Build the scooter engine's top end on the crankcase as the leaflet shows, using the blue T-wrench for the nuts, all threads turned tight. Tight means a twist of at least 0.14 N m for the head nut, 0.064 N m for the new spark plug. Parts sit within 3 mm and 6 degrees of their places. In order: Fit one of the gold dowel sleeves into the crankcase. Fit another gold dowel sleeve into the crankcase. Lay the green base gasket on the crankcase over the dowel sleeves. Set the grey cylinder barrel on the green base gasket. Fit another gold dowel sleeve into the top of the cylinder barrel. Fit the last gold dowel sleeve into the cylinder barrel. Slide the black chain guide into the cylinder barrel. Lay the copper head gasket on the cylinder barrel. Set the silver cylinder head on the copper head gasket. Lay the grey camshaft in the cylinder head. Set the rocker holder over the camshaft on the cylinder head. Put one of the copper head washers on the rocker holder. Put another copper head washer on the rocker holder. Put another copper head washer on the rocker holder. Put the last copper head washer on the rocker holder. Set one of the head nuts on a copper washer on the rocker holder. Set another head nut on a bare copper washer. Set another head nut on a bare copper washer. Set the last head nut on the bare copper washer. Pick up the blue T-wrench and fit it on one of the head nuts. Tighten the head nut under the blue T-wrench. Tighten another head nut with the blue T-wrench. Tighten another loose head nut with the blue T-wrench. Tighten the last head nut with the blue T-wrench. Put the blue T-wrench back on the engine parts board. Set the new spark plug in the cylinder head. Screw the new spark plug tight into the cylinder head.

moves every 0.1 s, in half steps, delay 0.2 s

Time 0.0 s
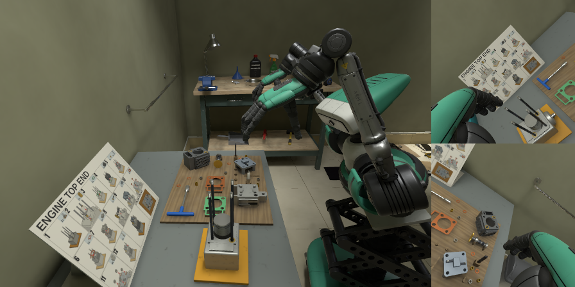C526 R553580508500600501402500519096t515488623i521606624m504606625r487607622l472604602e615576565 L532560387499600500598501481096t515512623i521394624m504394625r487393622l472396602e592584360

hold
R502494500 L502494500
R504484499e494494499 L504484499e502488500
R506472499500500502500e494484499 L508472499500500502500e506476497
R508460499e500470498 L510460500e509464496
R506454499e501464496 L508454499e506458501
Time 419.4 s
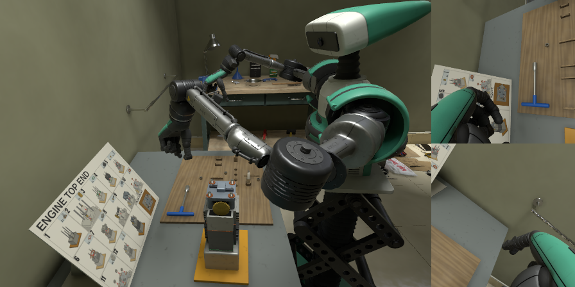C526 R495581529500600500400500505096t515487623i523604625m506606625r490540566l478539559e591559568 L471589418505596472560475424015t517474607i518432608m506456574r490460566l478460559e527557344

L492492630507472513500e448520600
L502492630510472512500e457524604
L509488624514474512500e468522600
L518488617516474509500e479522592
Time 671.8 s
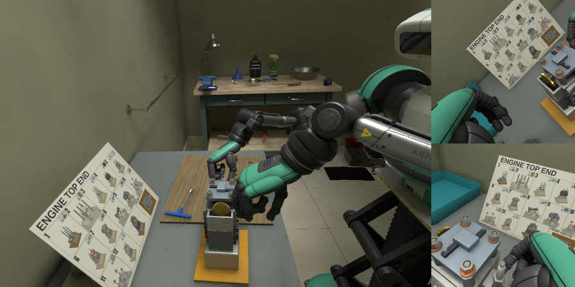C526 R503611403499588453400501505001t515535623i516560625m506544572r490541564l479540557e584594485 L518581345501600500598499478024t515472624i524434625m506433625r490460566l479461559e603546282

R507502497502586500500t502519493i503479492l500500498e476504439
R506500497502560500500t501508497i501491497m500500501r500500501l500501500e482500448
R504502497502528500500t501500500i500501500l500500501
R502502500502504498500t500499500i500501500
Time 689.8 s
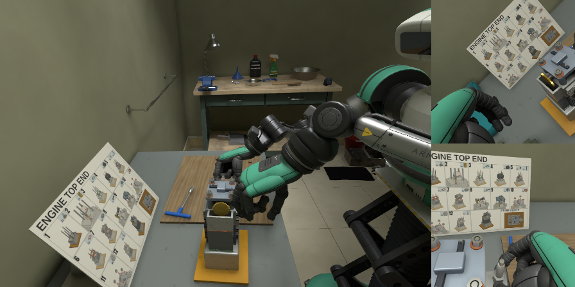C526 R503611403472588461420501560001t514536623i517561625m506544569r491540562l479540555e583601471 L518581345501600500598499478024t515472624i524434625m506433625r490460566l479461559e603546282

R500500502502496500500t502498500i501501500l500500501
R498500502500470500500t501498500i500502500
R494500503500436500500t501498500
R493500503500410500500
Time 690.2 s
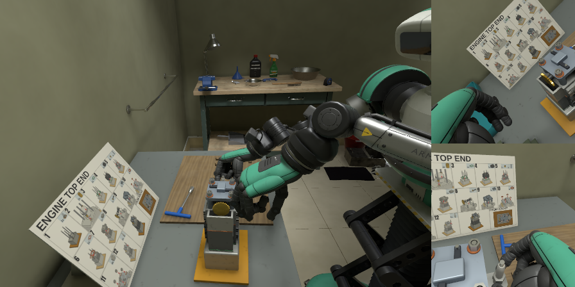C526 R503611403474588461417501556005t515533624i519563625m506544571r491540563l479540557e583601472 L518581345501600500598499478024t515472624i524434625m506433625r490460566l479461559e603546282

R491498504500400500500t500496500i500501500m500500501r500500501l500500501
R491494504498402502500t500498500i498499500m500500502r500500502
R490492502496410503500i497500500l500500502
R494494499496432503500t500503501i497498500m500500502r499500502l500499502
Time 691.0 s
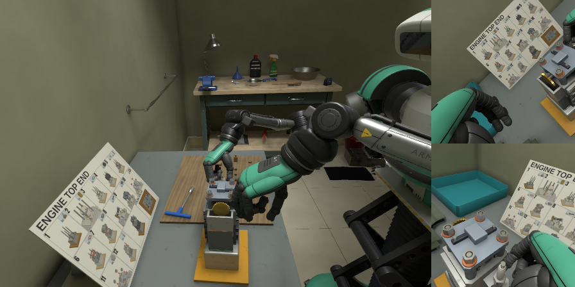C526 R502611403520588457409501459006t515531625i516562626m506543574r490540566l478539559e582594480 L518581345501600500598499478024t515472624i524434625m506433625r490460566l479461559e603546282

R507500503502564500500t502518493i503483493l501501497
R510502500502588500500t502516494i503485494m500500497r500500497
R510500500500598500500t502520493i503480492m500500497r500500497l501500498
R510500498500598500500t502523491i504476490m500500497r500500497l500500498
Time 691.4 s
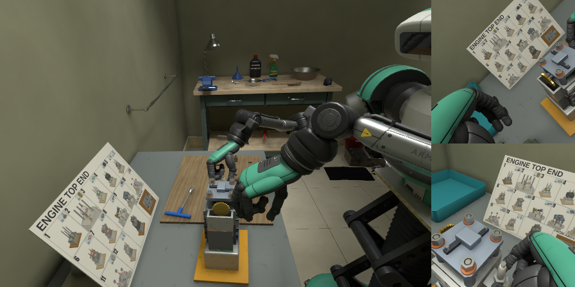C526 R503611403501589454400501500002t516534623i516561625m506544571r490540563l479540557e585598482 L518581345501600500598499478024t515472624i524434625m506433625r490460566l479461559e603546281

R509500496500592500500m500500497r500500497l500500498e483506440
R507500497500568500500t501512496i502487496m500500499r500500499
R504500497502536498500t500499500i499500500m500500502r500500502l500500501
R502500500502510498500i499501500r500500502
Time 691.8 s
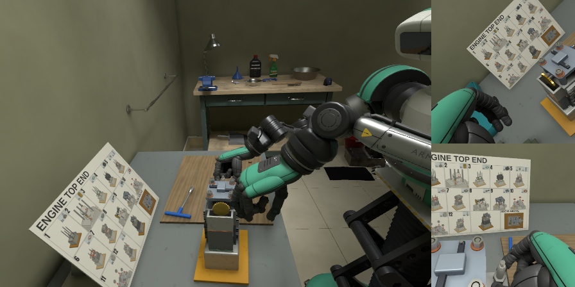C526 R503611403472588462420500559002t515535624i517561625m506544568r490540560l479540554e583600472 L518581345501600500598499478024t515472624i524434625m506433625r490460566l479461559e603546282

R502500502502496500500t500499500i499502500
R498500502500470500500t500498500
R494500503500436498500t500497500i499502500
R493500505500412500500t500497500i500503499
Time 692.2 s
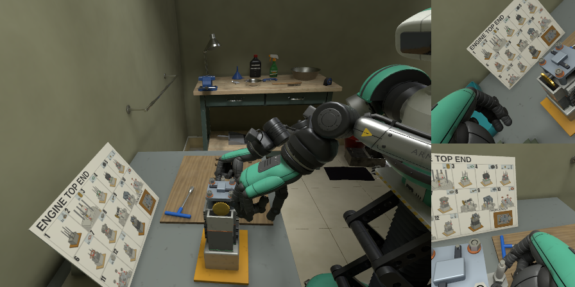C526 R503611403474589461417500556006t516533624i516564625m506544570r490540562l478540555e583600473 L518581345501600500598499478024t515472624i524434625m506433625r490460566l479461559e603546282

R493498503498400500500t500497500l501500501
R490496502498402500500t500499500i500499500m500500502r500500502l500500502
R490494502496408503500i500499501l500500502
R492492500496432503500t500499501m500500502r500500502l500500502
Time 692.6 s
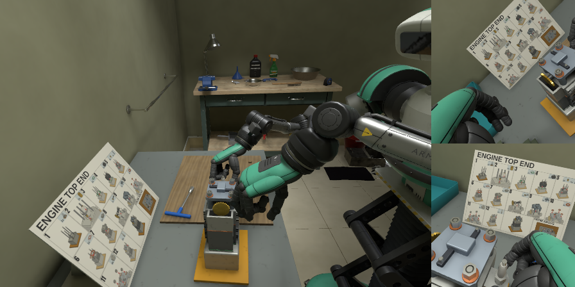C526 R503612403506589455400502491010t515529624i516566625m507544571r490540563l479540556e584597482 L518581345501600500598499478024t515472624i524434625m506433625r490460566l479461559e603546282

R496494499496468503500m500500502r500500502
R500496500498492500500l500500501
Rm500500502
Rl501500501
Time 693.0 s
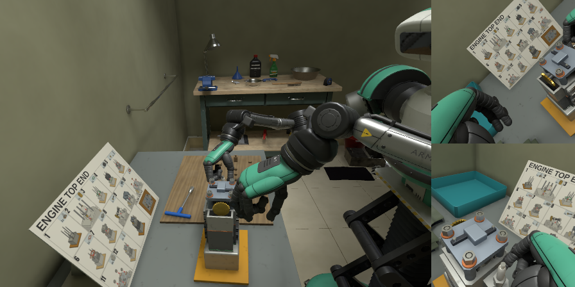C526 R502611403519588457408501461011t515528625i516565626m507544573r490540565l478540558e582594481 L518581345501600500598499478024t515472624i524434625m506433625r490460566l479461559e603546281

R500500498500490500500t500505500i500495500r500500501
R498500498500470500500t501511497i501490497m500500499r500501500l501500500
R498500498500470500500t500503500i500498500m499500500l500499500
R500500500500490500500t500504499i501495499
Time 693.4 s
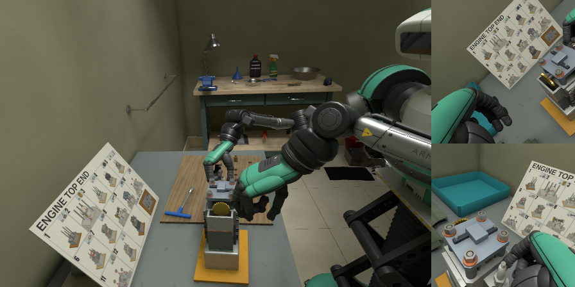C526 R503611403523588459412501452004t516533624i516561625m507544574r490540566l479540559e580592479 L518581345501600500598499478024t515472624i524434625m506433625r490460566l479461559e603546282

R504500501500528500500t500513496i502487496m500500497r500500498l500500498
R507502503502570500500t501522492i503479492r500500497e531538525
R511502502502594500500t502519493i503482493m500500497r500500497l501501497
R513502502500604500500t502516495i503484494m500500497r500500497
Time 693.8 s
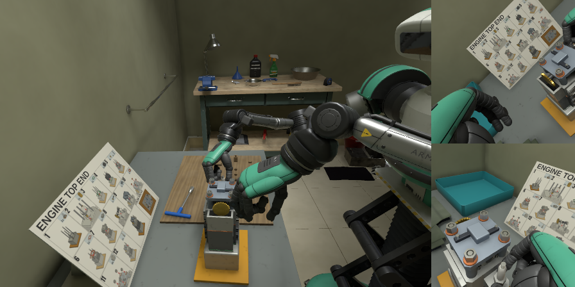C526 R503611403515589456405501469002t515534624i516560625m506544572r490540564l479539558e583595481 L518581345501600500598499478024t515472624i524434625m506433625r490460566l479461559e603546282

R510502500500604500500t501512496i502486495m500500497r500500497l501501498
R509502496500600500500t501510497i501487496m500500497r500500497l500500498
R509502496500588500500t501507498i501491497m500500499r500500499
R508502499502554500500t500502499i501498499m500500501r500500501l500500501
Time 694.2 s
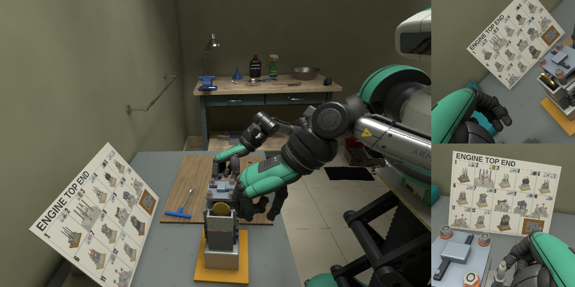C526 R503611403480588457410500543002t516535624i516560625m506544568r490540560l479540555e584601475 L518581345501600500598499478024t515472624i524434625m506433625r490460566l479461559e603546282

R504502499502520498500t500499500i501500500m500500502
R502502502502500498500i500501500
R500500502502480498500t500498500i500501500
R496500503500446500500t500498500i500502500
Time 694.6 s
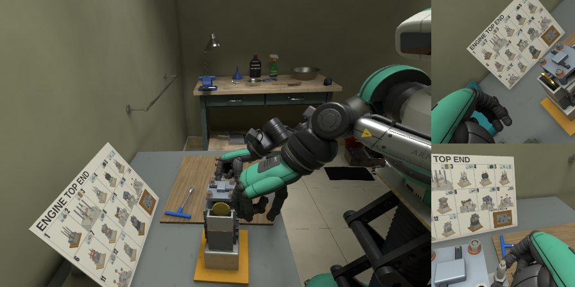C526 R503611403471588463422500563005t516533624i517563626m506544570r490540561l479540555e583602469 L518581345501600500598499478024t515472624i524434625m506433625r490460566l479461559e603546282

R493500503500418500500t500494500i500505500m500500501r500500502l500500501
R493498505500404500500i499505499m500500502l500499502e507480560
R491496504498400500500t500498501i499500500m500500502r500500502l500499502e496470542
R490494502496406501500i499498500m500500502r500500502l500500502
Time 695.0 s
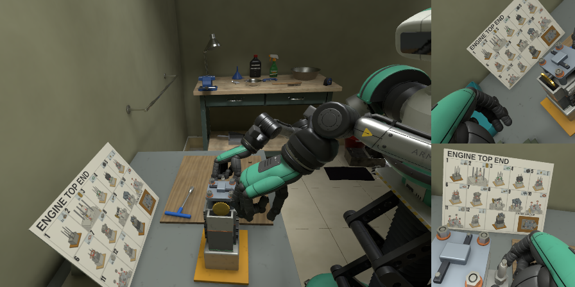C526 R503612403495589455401501514012t516528624i516567625m506544571r490540563l479540557e585600479 L518581345501600500598499478024t515472624i524434625m506433625r490460566l479461559e603546282

R492494500496422503500t499503500i499498500m500500503r500500503l500500502
R494494499496454503500t500505500i500495500
Ri500495500
R502498500498502500500t500503500i500495500
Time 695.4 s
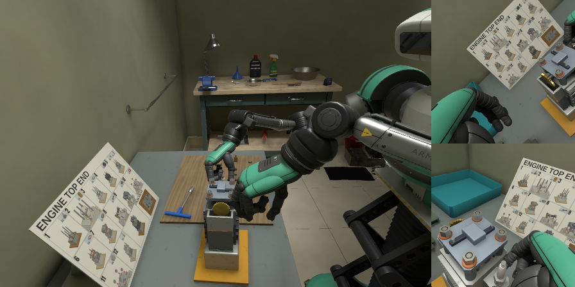C526 R502611403519588457408501461008t515531624i515565625m506544574r490540566l478539559e582594480 L518581345501600500598499478024t515472624i524434625m506433625r490460566l479461559e603546282

R502500502500520500500t500505498i500495498m500500499r500500499
R505502503502554500500t501511497i501491497m500500497r500500497l501500498
R508502500502582498500t501512496i502489496
R512500500500596500500t501515495i502487495m500500497r500500497l501500497
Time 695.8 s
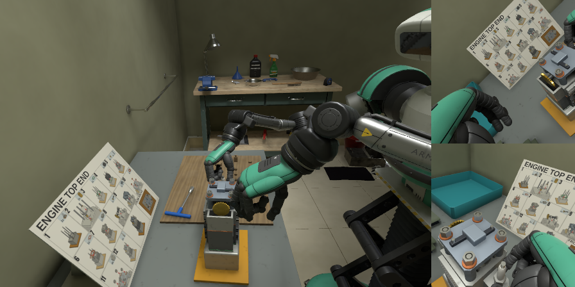C526 R503611403511589455403501478004t515533624i516561625m506544573r491540565l479539559e584596482 L518581345501600500598499478024t515472624i524434625m506433625r490460566l479461559e603546282

R512500498500598500500t501516494i502484494m500500497r500500497
R509502496500592500500i503483493m500500497l500500498
R507500497502578500500t501510497i502488496m500500499
R506500497502546498500t500502499i500498499m500500501r500500501l500500501
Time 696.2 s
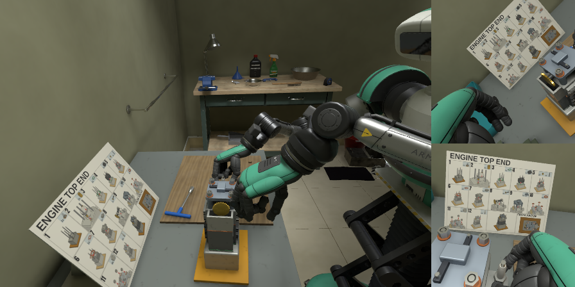C526 R503611403479588458411500546002t515535624i516561625m507544569r491540561l479539556e584601475 L518581345501600500598499478024t515472624i524434625m506433625r490460566l479461559e603546282

R504500499502518498500t500499500i500501500m500500502
R502500502502500500500t500499500i500502500
R500500502500480500500t500498500i500502500
R496500503500446498500t500498500i500502500
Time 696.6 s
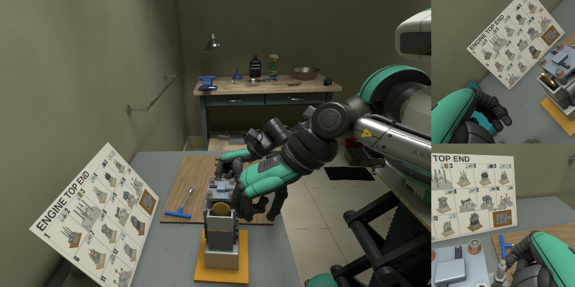C526 R503611403471588464422500563005t516534624i516563625m507544571r491540562l479539556e583601470 L518581345501600500598499478024t515472624i524434625m506433625r490460566l479461559e603546282

R493498503500416500500t500496500i500503500e515488566
R491498506500402500500
R491496504498402500500t500499500i500499500m500500501r500500501l500500501
R490494500496408501500t500499500m500500502r500500502l500500502
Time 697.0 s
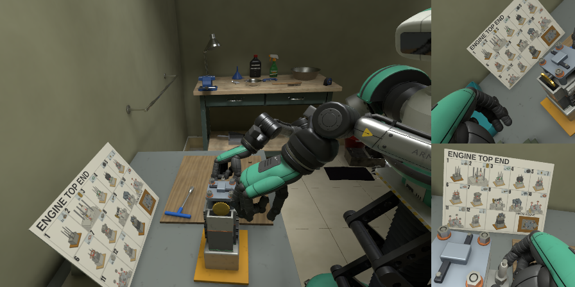C526 R503612403495589455401501514010t515530624i516566625m507544571r491540562l479539556e585599480 L518581345501600500598499478024t515472624i524434625m506433625r490460566l479461559e603546282

R492494500496422503500t499502501m500499503r499500504l500500503
R496494499496452503500t500503501i500497501
R498496500t500504500
R502498500498502500500i500496500
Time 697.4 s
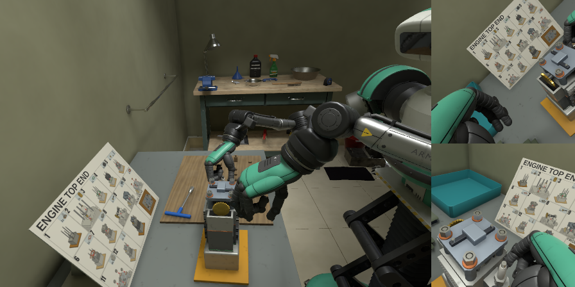C526 R502611403519588457408501461007t515531625i516564625m507543574r490540566l479539559e582594480 L518581345501600500598499478024t515472624i524434625m506433625r490460566l479461559e603546282

R502500502500520500500t500505498i500496498r500500499
R504500501502554498500t500501500i500499500r501500500
R508502500502582498500t500501500i500497500
R510502500500596500500t501508498i501490498m500500499r500500499l500500499
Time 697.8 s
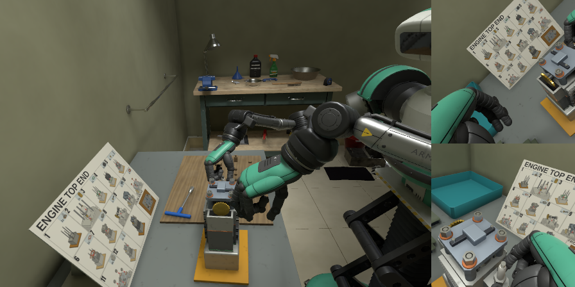C526 R503611403511588455403501478004t515533624i516562625m507543574r490540566l479539560e583596482 L518581345501600500598499478024t515472624i524434625m506433625r490460566l479461559e603546282

R512502498500598500500t502515495i502483494m500500497r499500497l500500497
R509502494502594500500t501513496i502485495l501500497
R507500495502578500500t501507498i502491497r500500499l501500499
R506500497502546500500t500501500i500499500m500500501r501500502l500500502
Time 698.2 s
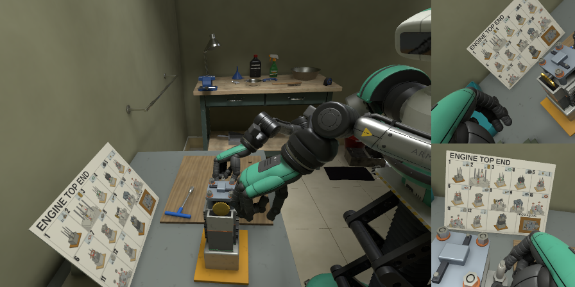C526 R503611403479588458411501546002t515535624i515561626m507543572r490540564l479539557e584600476 L518581345501600500598499478024t515472624i524434625m506433625r490460566l479461559e603546282

Rt500499500i500501500m500500502
R502500500502500500500t500498500i500502500
R500500502500482500500t500497500i500502500
R496500503500446498500t500497500i499502500e512494551
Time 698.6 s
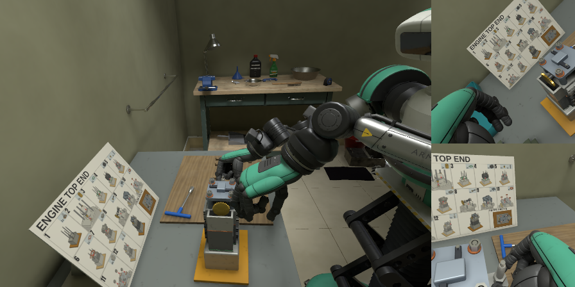C526 R503611403471588464422500563005t515533624i516563626m507543573r491540565l479539559e582600470 L518581345501600500598499478024t515472624i524434625m506433625r490460566l479461559e603546282

R493500503500416498500t500494500i499506499
R491498506500402500500m500500501r499500500
R491496504498402502500t500499500i500500499
R490494502496408503500i500497500
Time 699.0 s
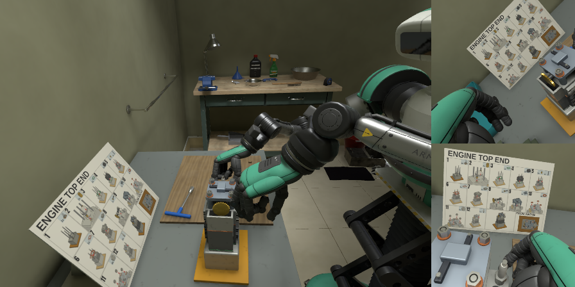C526 R503612403495589455401501514013t515528624i515568625m507543574r491540565l479539559e584598481 L518581345501600500598499478024t515472624i524434625m506433625r490460566l479461559e603546281

R492494500496424501500r500500501
R496494499496456501500
hold
hold
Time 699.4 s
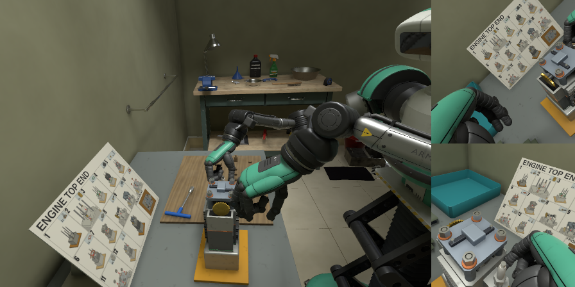C526 R503611403519588457408501462011t515529624i515566625m507543574r490540566l478539559e582594481 L518581345501600500598499478024t515472624i524434625m506433625r490460566l479461559e603546282

hold
R498500498500480500500t500503500i500497500
R495500497500464500500t500504500i500495500
hold
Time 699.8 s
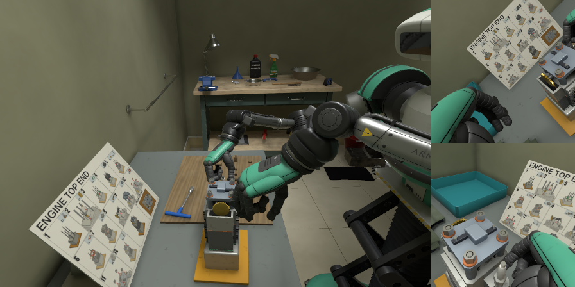C526 R503611403521588458410501456010t515529624i515565625m507543574r490540566l478539559e581593480 L518581345501600500598499478024t515472624i524434625m506433625r490460566l479461559e603546282

R502500500500508500500i500497499
R507502503502550500500t501513496i502487496m500500498r500501498l501500499e526532519
R511502504502584500500t503523491i504479491m500500497r500500497l501500497
R513500502500604500500t503524491i504477490m500500497r500500497
